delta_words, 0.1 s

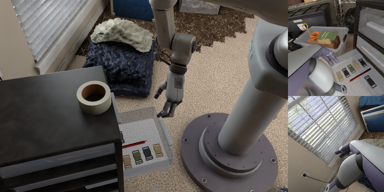R 72 457 1004, -82 40 -42, -37 20 91, 106, tips 16 -12 136, 28 115 137, 6 116 138, -18 116 134. L 93 722 587, -37 93 6, -19 -14 97, 70, tips 17 -8 137, 26 -94 138, 5 -95 138, -11 -30 88. Camera 1244, 3 75 66, 100 -5 0

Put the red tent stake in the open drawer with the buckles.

done
